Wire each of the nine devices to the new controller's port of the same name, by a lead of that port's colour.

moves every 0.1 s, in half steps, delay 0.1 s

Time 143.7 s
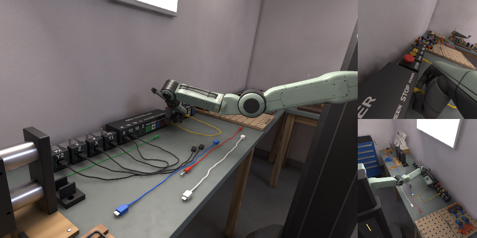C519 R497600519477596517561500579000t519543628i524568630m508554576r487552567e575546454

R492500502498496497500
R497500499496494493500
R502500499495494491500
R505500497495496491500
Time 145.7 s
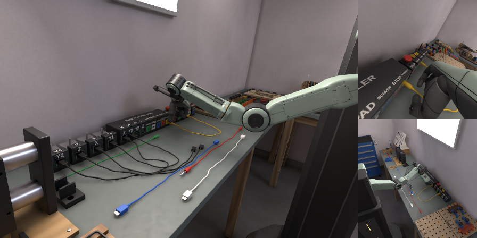C519 R501592509485598513541494591012t522534628i524578631m508552583r487550573e581560448

R497500429512438481500m500500504r500498505
R485500441512438481500
R474502450512438481500
R468502451513438483500
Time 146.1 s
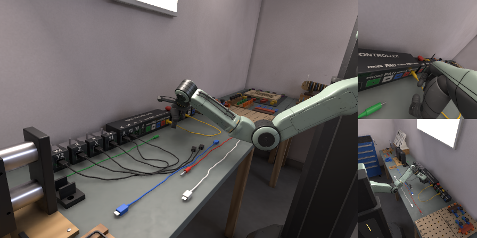C519 R501592495493598517495483598012t522534629i524579631m508552589r487548579e589573439

R465502454513438483500
R461506458512438481500
R449516463510438482500
R441524468511440484500
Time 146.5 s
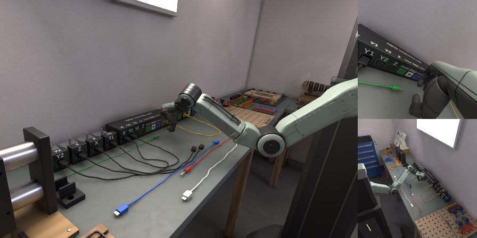C519 R493592485498597524448478582012t522534629i524579631m508552589r487548580e592577435

R446522477509452488500
R459518483506464491500
R479510492502480496500
R492504498i500501500
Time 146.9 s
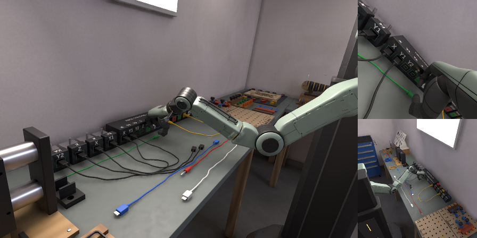C519 R482597480499595531419481555012t522534629i523578630m508552589r487548580e590575436

hold
R497504502499500498500
Ri500503501
R498506504
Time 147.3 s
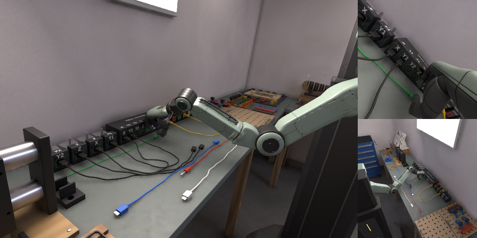C519 R481597479497595532418480553011t522534629i523577630m508552589r487548580e591575436

R499516510
R502530515496504498500
R503540517i500503500
R501546518
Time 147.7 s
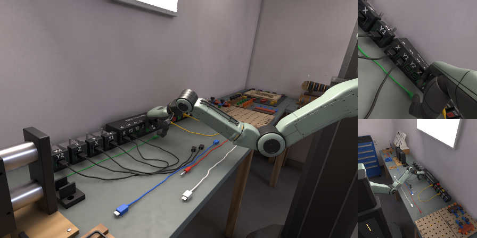C519 R481598480495595532418478553012t522534629i523578631m508552589r487548580e592576436

R499550517
R492534514
R493524511i499506501
hold
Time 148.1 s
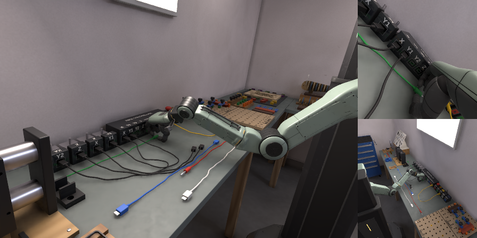C519 R482604481494594532418477552011t522534628i524576630m508552589r487548580e594579436

Rt500499501i499506501
R493518511i499507501
Rt500500501i500502501
R493518511t500504501i500496501
hold
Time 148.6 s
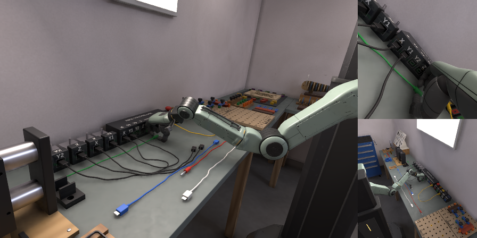C519 R482604481494594532418477552011t522535628i523577630m508552589r487548580e594579436

Ri501495500
R498516508496504493500t501502501i501495500
Ri501495500
R499514505t501498501i500501500
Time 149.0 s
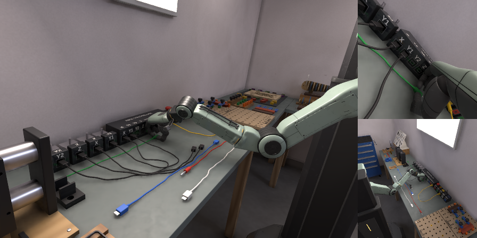C519 R482605482496595531418479553002t522540627i525569631m508552589r487548580e593578436

Rt501500500i500498498m500500499r500500499
Rt501504499i501494497m500500496r500500497
Rt502507498i502491496r500500496
Rm500500496r500500496
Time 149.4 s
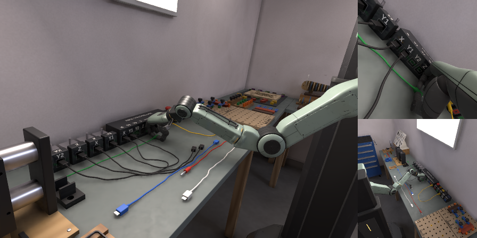C519 R482605482497595531418480554001t522540627i525567630m508552588r487548578e593577436

Rt502509497i502490495m500500496r500500497
Ri501491495m500500496r500500497
Rm500500496r500501497
hold
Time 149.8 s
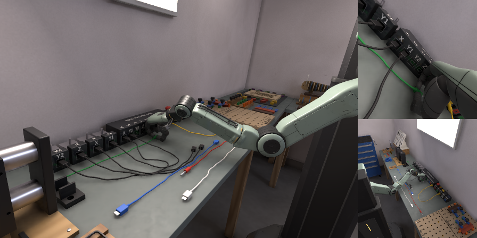C519 R482605482497595530418481554000t522540627i526566630m508552582r487548574e592577437

R499508503t502509498m500500496r500501497
R504488500
R511466498499500498500m500501497r500501497
R520454502499492498500t502506498i500493497
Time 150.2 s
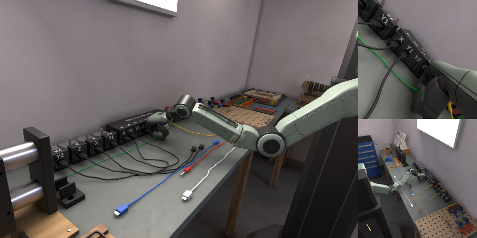C519 R482604482498595530418481554000t522540628i526566631m508552578r487549570e592577436

R530454510501480497500t502503499i500496498m500502498r500501498
R540472523501466495500t502505498i501495497m500501499r500502499
R545488531501456495500t501506498i501494497
R548492536501452495500t501507497i501493496
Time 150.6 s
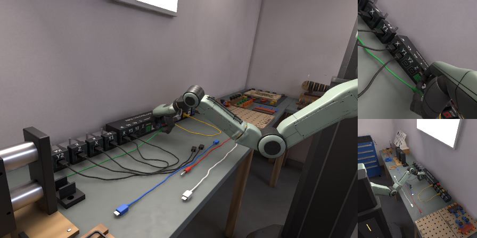C519 R488595484496595530410483541002t523540628i525567631m508554575r487551567e596580440

R550492535500450496500t501508496
R550492535499450494500t501509496i502491495
R548494536500450493500t501510496
R539496530500458496500t501511496i502489495
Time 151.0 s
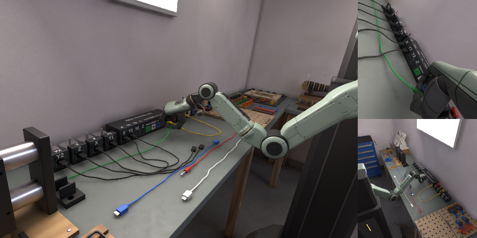C519 R499593491488595528401486504001t523540628i525566631m508554575r487552567e604584449

R530496522500470496500
R517498513500484496500
Rt501508496i501492495
Rt501506498i501495497
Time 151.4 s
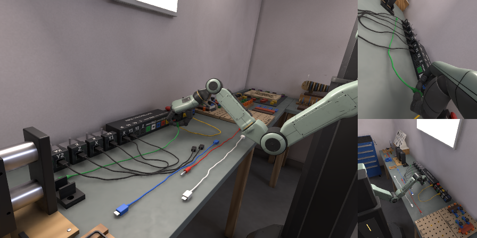C519 R505592496484595526403489481001t522540629i525566632m508554575r487552567e607584455

hold
hold
B500500505
B500500512
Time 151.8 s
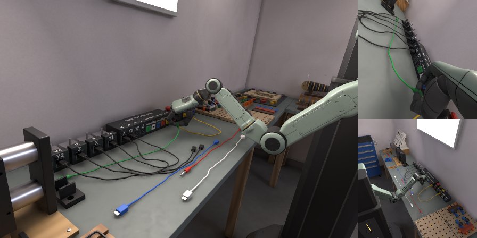C519 R505592496485595526402490481001t522540629i525566632m508554575r487552567e607583455

B500500514
hold
hold
hold
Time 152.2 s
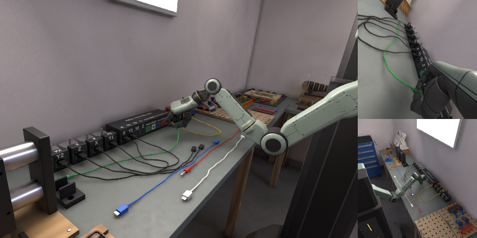C519 R503592490484595525403490478001t522540629i525566632m508554575r487552567e606583453

hold
hold
R501500502500498500500
R508500514500488500500
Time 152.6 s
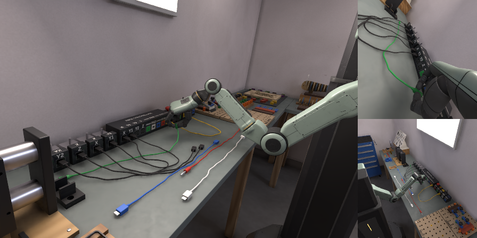C519 R503592491484595525403490478001t522540629i525566632m508554575r487552567e606583453

R518502529501478497500
R527504544502466496500t501506497
R532508553501458495500
R535506558501454495500t501507496i501493496
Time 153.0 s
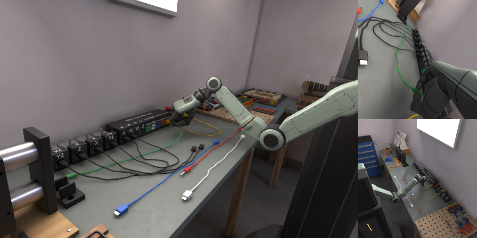C519 R508593498481595523409492458001t522540629i525566632m508554575r487552567e607581459

R535506558501454495500t501508496i501492496
R534506556501454495500t501509495i502491495
R534506556501454495500t501511495
R534506559501454495500i502490494
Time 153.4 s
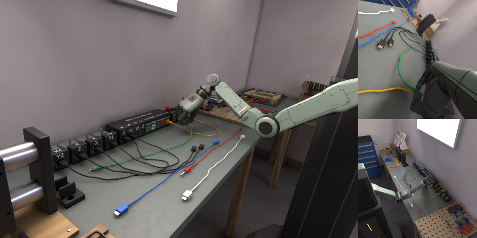C519 R515595510478596517430496429001t522540628i525566632m508554575r487552567e606573472

R533506557500456493500t502511495
R529506552501458495500
R526508543502462496500
R520518530502474496500
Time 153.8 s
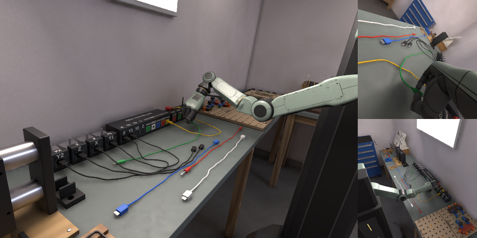C519 R522597522476597510457498410001t522540628i524566632m508554575r487552567e603559485

R511528519502486496500
R505534509t502509496i502492495
R502536503i502491495
R501524502500500500500t501507497i501494496
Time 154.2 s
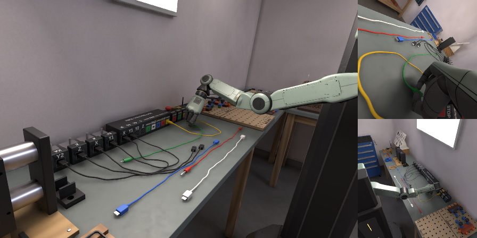C519 R525603526477597508466500406001t522540628i525566632m508554575r487552567e602552489

R500508500t501505497i500495497
Rt501506497i501494497
Rt501508497i501493497
Rt501507497
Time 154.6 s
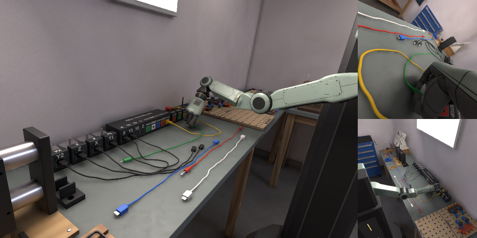C519 R525605526477597508466500406001t522540628i525567631m508554575r487552567e602552489

Rt501503499i501497499
R500502500t500499500i500501500
hold
R502498499t500499500
R507478496t500499500i500501500
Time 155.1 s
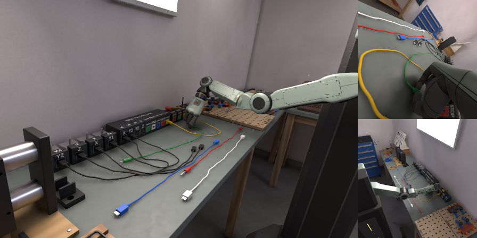C519 R525605526477597508466500406003t522539628i525567631m508554575r487552567e602552489

R514454492500502500500t500497500i499503500
R512454493495522503500t500493501i499508499m500499503r500499502
R509472495489548505500t500496500m500498508r500497507
R506484499485562507500t501500500m500498509r500497508
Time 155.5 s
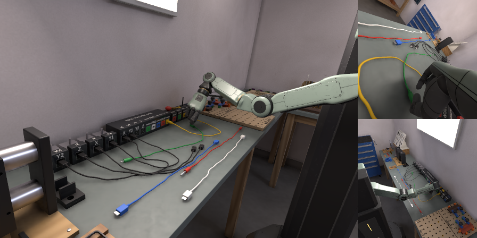C519 R527597525477597509460499408009t522535628i524572631m508554576r487552568e604557488

R504486500485566509500t501503500m500499508r500498508
R504488500484568508500t501503500m500500506
R504488500484568508500t500502500r500500503
R504488500485568509500m500501502r500500502
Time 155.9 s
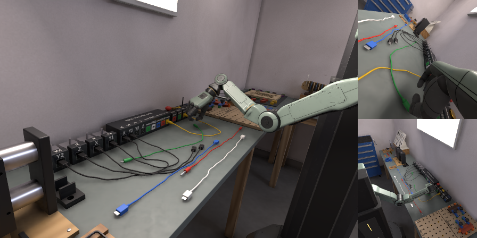C519 R528594525477597509422487439009t522535629i524576630m508552587r487548578e614572481

R506492499485568509500
R505494497485568509500
R503498498486568508500m500500501
R503500498485568507500
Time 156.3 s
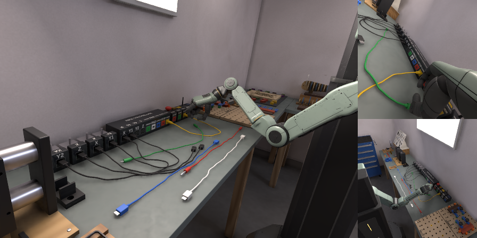C519 R529592525475596510403476489009t522536628i524576630m508552589r487548580e622584471

R502500496485568507500
R503500498486568508500
R503500498486568508500
R505502497485568507500
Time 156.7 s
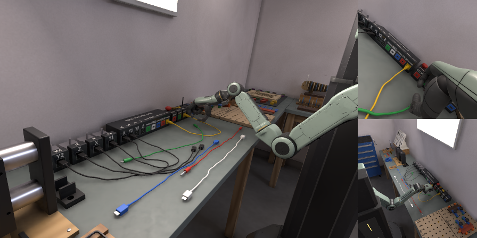C519 R530592524475596511413473541008t522537628i524576630m508552590r487548580e625591460

R503502498485568507500
R501502497487568506500
R502502496486568504500
R502504496484568505500
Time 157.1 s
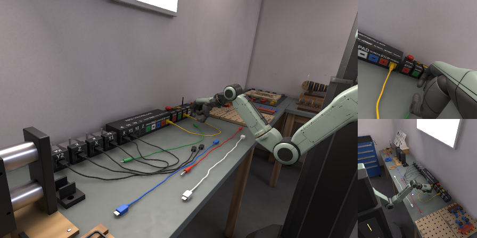C519 R531592524476596513448476582008t522537628i524576630m508552590r487548580e622593453

R503508498485568507500
R503512498484568505500
R502516496484568505500
R501518495484568505500
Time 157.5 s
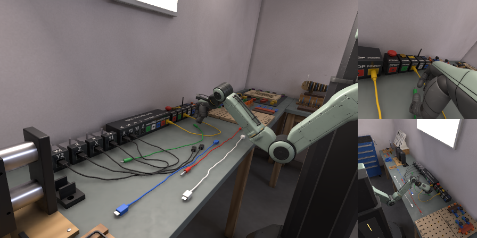C519 R532593524477596513497486599008t522537628i524576630m508552590r487548580e614589451

R501518495484566505500
R502514496488556503500
R501510497489542502500
R502504499493524500500
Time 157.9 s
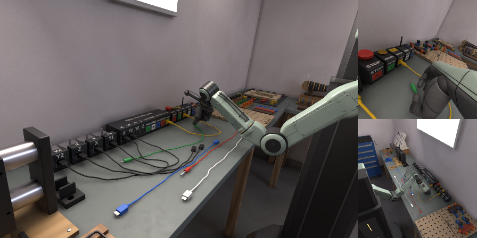C519 R532597523478597514544497590008t522537628i524576630m508552590r487548580e604582452

R500500500497508499500
hold
hold
R513482518500502500500
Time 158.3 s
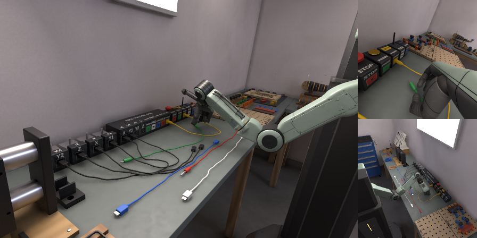C519 R532598523479597514554500584008t522537628i524576630m508552590r487548580e601580453

R528464539500504500500
R540448555499504503500
R548442567499506503500
R556450576502512503500
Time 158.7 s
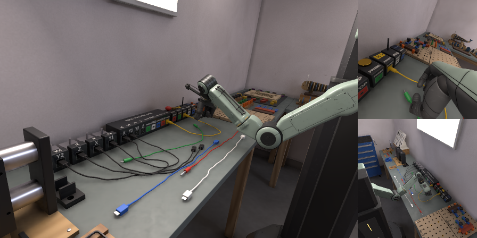C519 R538591530479597514556500583008t522537628i524576630m508552590r487548580e602578458

R559462581503516505500
R560478583504522507500
R561490585504526507500
R562498586505528509500
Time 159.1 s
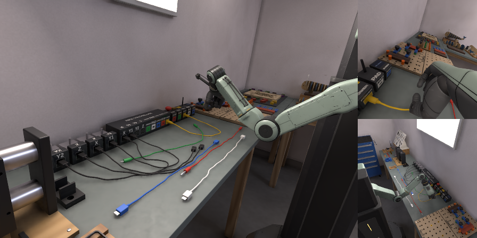C519 R550582548477596518566502575008t522537628i524576630m508552590r487548580e604574468

R562500586503530510500
R559500581505534511500
R554500577507538512500
R545500562506534510500
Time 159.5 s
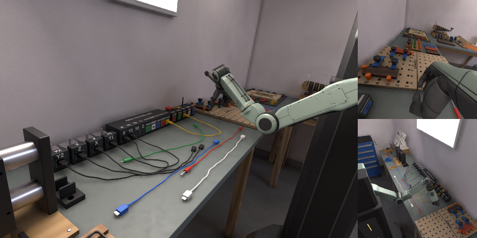C519 R564582567475593526581506558008t522537628i524576630m508552590r487548580e608571478

R534498545504526507500
R520500525502514503500
hold
hold
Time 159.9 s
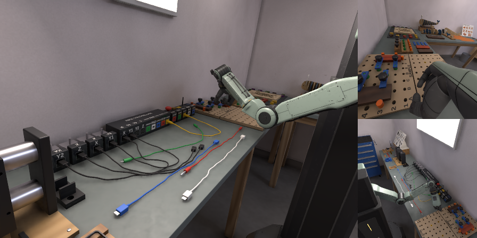C519 R572582578475591534591509541008t522537628i524576630m508552590r487548580e610566484

hold
hold
hold
B506500500
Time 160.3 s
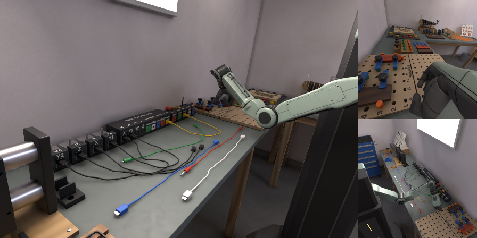C519 R572582578475591534591509541008t522537628i524576630m508552590r487548580e610566484

B515500500
B526500499
B535500498
B544500498
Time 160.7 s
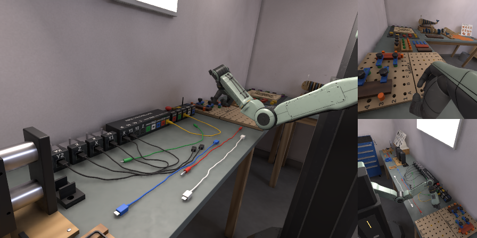C519 R567582572475591534591509541008t522537628i524576630m508552590r487548580e607566479

B550500498
B554500497
B557500497
B557500497
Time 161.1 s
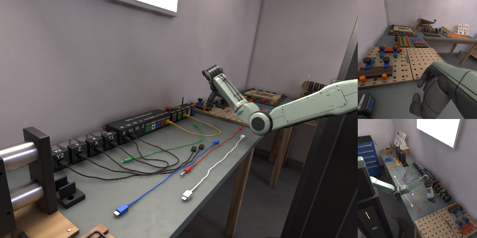C519 R556582553476591534591509541008t522537628i524576630m508552590r487548580e595566462

B555500498
B551500498
B545500498
B537500498
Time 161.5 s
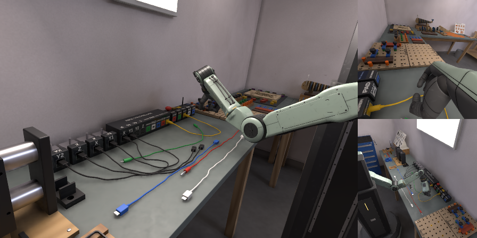C519 R543582534476591534591509540008t522537628i524576630m508552590r487548580e581567442

B528500498
B518500499
B508500500
hold
